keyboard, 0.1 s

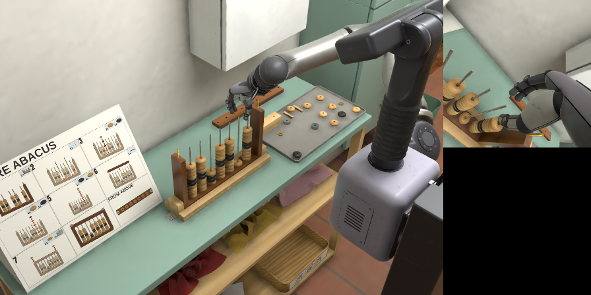R 47 867 1119, 0 100 0, -69 0 72, 32, tips 12 17 105, 20 61 105, 6 62 105, -8 34 51. Base. Camera 1086, 0 66 75, 100 0 0

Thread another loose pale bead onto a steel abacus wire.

> d9 r3 w8 e1 z3
